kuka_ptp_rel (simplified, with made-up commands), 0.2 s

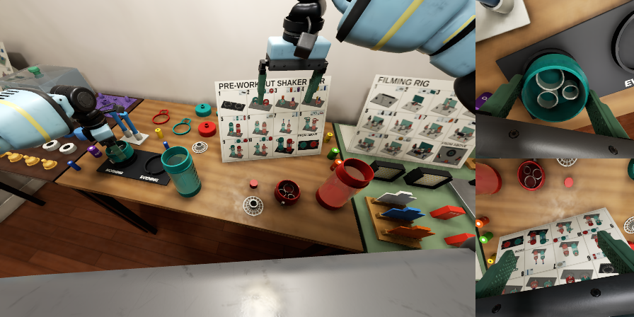R joints 130 27 -85 82 103 -104 57, 538 -142 307, 0 0 -100, 0 100 0, 110. L joints 109 45 -94 58 91 -82 141, 612 431 72, 0 0 -100, -78 -63 0, 83. Torso joints 433. Base. Camera 176 -4 518, 63 -4 -77, -6 -100 0

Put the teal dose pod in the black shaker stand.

L: PTP_REL {A1 -0.35, A2 0.11, A3 0.22, A4 -0.86, A5 0.04, A6 0.37, A7 -0.53}
L: GRIP(73.4)
